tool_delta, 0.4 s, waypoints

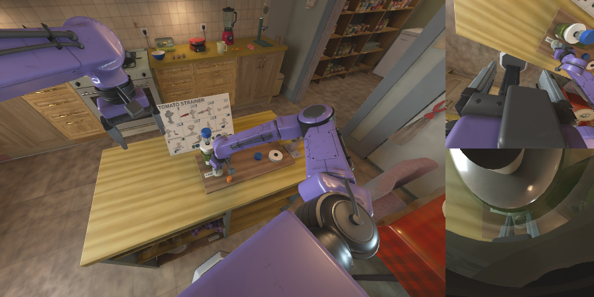R -26 668 433, -13 98 12, 71 1 70, 29. L -224 295 300, 0 100 0, 84 0 54, 94. Base. Camera 720, 0 76 65, 100 0 0

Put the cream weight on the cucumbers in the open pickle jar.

R501500496499501500484 L500500500500500500500 B500500500
